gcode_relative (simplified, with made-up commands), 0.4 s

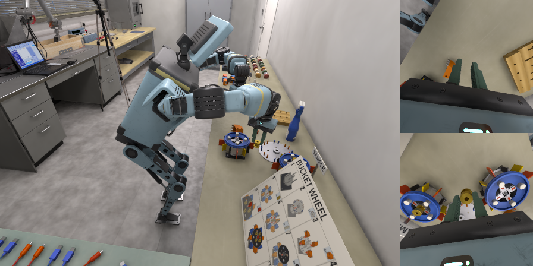R 495 -311 160, -1 0 -100, -84 54 1, 27. L 451 83 146, 0 0 -100, 90 44 0, 21. Base. Camera 227 -1066 708, 0 82 -57, 100 2 3

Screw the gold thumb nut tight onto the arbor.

T1 G91 G1 X-20.4 Y29.8 Z-0.3 A0.6 B0.2 C46.8 S0.3
